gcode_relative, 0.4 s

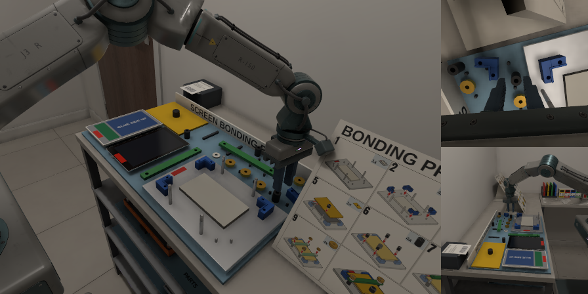R 631 -258 893, -3 -9 -100, -98 19 1, 27. Base. Camera 162 -456 1323, 62 53 -58, 69 -72 7

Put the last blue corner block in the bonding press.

G91 G1 X32.6 Y-6.9 Z-4.4 A-2.9 B0.3 C-5.3 S27.2
